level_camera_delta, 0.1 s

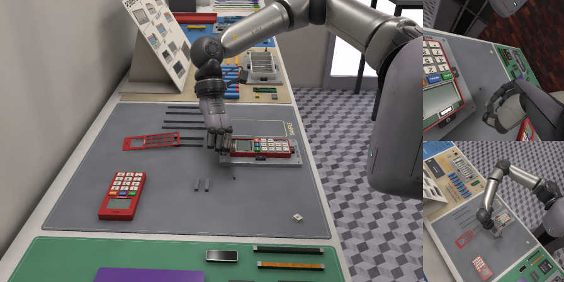R 13 430 699, -7 100 4, 25 6 -97, 2, tips 14 28 91, 15 48 92, 6 37 56, -8 35 50. Base. Camera 473, 0 50 87, 100 1 0

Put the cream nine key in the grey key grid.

R538501520502452505498t500503499i500497499m500500500r500500500 B500500500
